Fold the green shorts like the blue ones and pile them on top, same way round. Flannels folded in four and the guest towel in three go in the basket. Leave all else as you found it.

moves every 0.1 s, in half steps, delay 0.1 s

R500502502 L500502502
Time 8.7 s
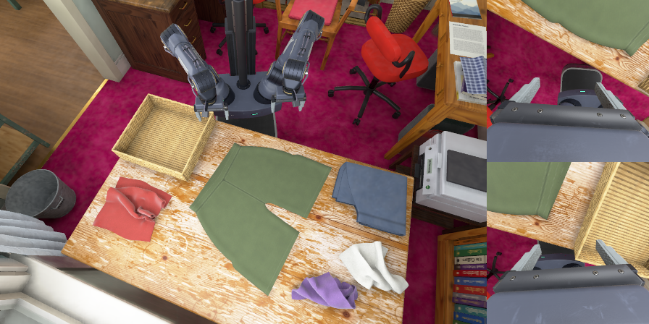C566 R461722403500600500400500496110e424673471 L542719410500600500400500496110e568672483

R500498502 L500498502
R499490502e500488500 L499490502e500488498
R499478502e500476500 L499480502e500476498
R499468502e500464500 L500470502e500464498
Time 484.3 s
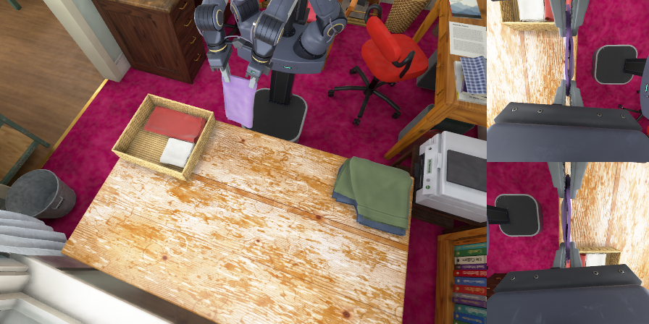C566 R479675415516598488475492403007e492603496 L502675407479598501540507591007e546611477

B514462500
B516455500
B518449500
B520445500
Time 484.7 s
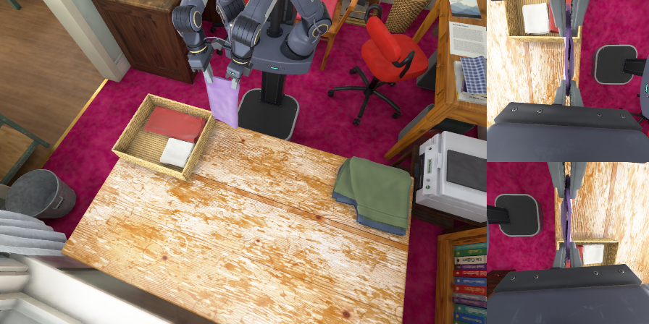C566 R462675414517598488475492403007e478603495 L485675406479598501540507591007e532611477

B522439500
B522436500
B523433500
B524432500
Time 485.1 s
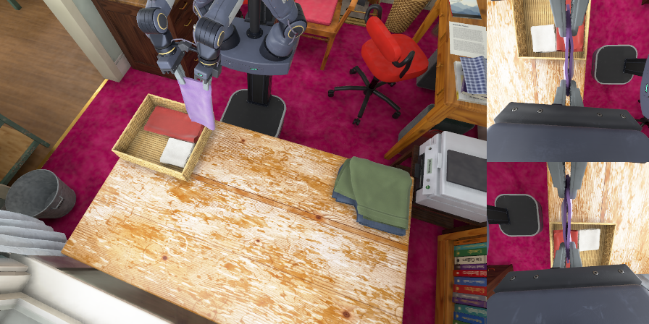C566 R435675414516598488475492403007e451603495 L457675406479598501540507591007e506611477

B524432500
B524433500
B523435500
B521441500
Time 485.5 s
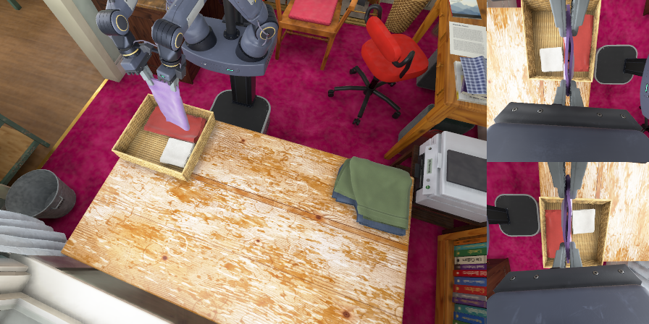C566 R404675413517598488475492403007e420603495 L426675406480598501540507591007e475611476

B520444500
B518450500
B515456499
B513463500
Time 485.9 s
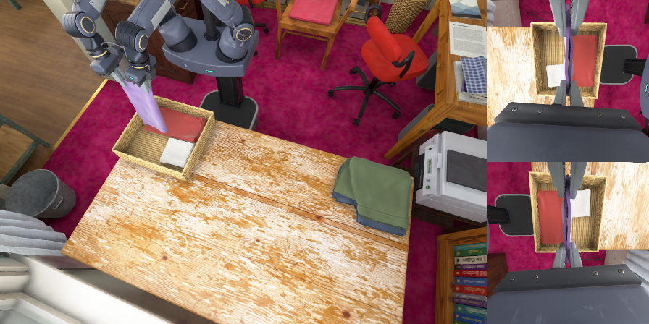C566 R379675413517598488475492403007e395603494 L402675405480598501540507591007e450611476

B510471500
B507479500
B504487500
hold
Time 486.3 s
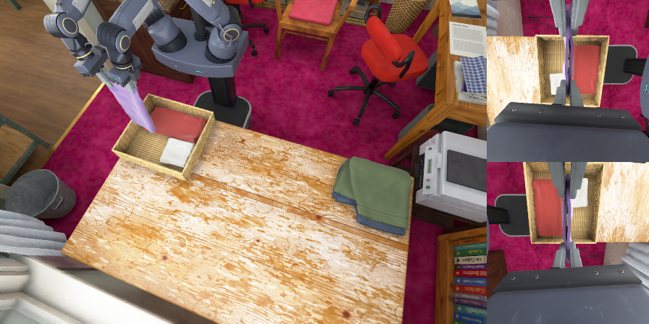C566 R367675413517598488475492403007e381603494 L390675405480598501540507591007e436611476

hold
hold
hold
hold
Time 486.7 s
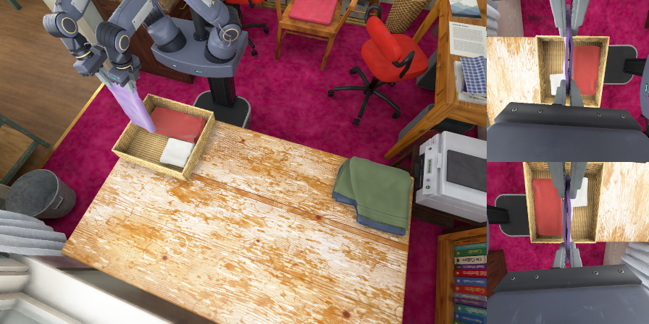C566 R367675413517598488475492403007e380603494 L390675405479598501540507591007e435611476

R500502502 L500502502
hold
hold
hold
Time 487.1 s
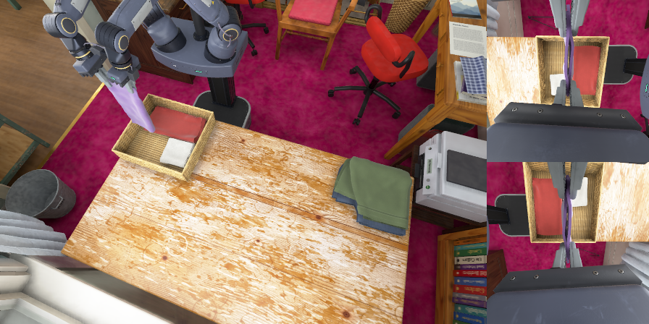C566 R367675413517598488475492403007e380603494 L389675405480598501540507591007e434611476

hold
hold
hold
hold
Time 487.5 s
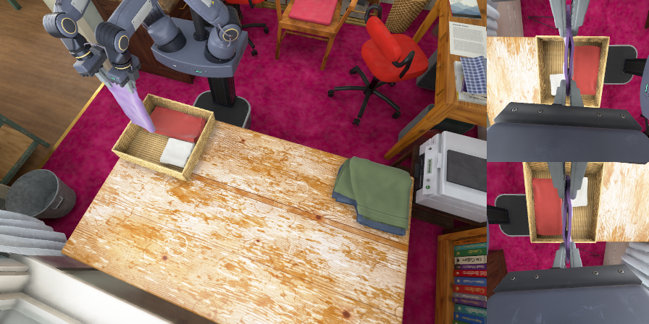C566 R367675413517598488475492403007e380603494 L389675405480598501540507591007e435611476

hold
hold
hold
hold
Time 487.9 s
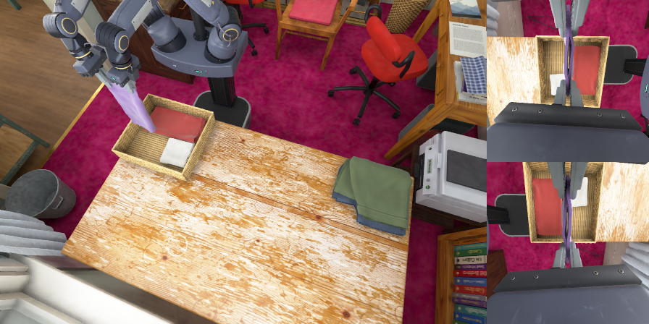C566 R367675413517598488475492403007e380603494 L389675405480598501540507591007e435611476

hold
hold
hold
hold
